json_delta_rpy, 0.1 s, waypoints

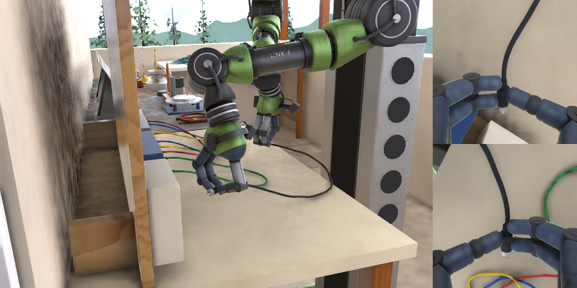R 141 -67 57, 13 8 -99, 73 67 14, 5, tips 0 -10 127, 12 11 131, -12 13 131. L 357 213 67, 11 -15 -98, -45 87 -19, 5, tips 0 10 127, 12 -11 130, -12 -13 130. Base. Camera 547 921 395, -25 -92 -30, -96 27 -3

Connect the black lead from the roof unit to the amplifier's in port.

{"right": {"position": {"x": 32.7, "y": 75.7, "z": 7.6}, "rotation": {"roll": 3.7, "pitch": -3.6, "yaw": 17.2}, "grip": 0.00, "thumb": {"thumb_x": 0.0, "thumb_y": 14.1, "thumb_z": -9.3}, "index": {"index_x": 0.0, "index_y": -13.0, "index_z": -7.3}, "middle": {"middle_x": 0.0, "middle_y": -14.1, "middle_z": -8.2}}, "left": {"position": {"x": 14.0, "y": 18.2, "z": 4.4}, "rotation": {"roll": -2.5, "pitch": -2.1, "yaw": -10.3}, "grip": 0.00, "thumb": {"thumb_x": 0.0, "thumb_y": -13.7, "thumb_z": -9.3}, "index": {"index_x": 0.0, "index_y": 12.0, "index_z": -6.8}, "middle": {"middle_x": 0.0, "middle_y": 11.9, "middle_z": -6.3}}, "base": {"forward": 0.0, "left": 0.2, "turn_left": 0.0}}
